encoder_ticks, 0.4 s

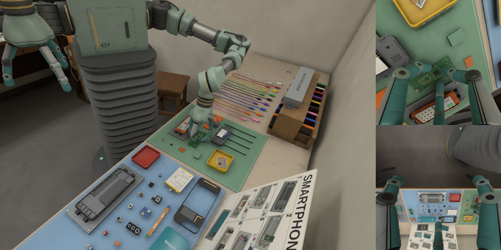R joints 106 49 -74 118 -120 140 110, 390 -229 314, 0 0 -100, 0 100 0, 142, tips 0 -82 147, 71 41 147, -71 41 147. L joints 73 47 -88 107 -130 84 -20, 490 193 17, 11 -18 -98, 53 -82 21, 30, tips 0 16 144, 24 -10 146, -24 -10 146. Torso joints 346. Base. Camera 981 -130 584, -66 38 -65, 45 89 6
3259,2600,1207,3387,678,3646,3305,142,0,-82,147,71,41,147,-71,41,147,2882,2580,1043,3269,574,3009,1820,30,0,16,144,24,-10,146,-24,-10,146,346,0,0,2048

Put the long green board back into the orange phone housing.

3259,2600,1207,3387,678,3646,3305,142,0,-82,147,71,41,147,-71,41,147,2910,2585,1049,3284,589,3036,1816,15,0,16,144,13,-8,143,-13,-8,143,346,0,0,2048
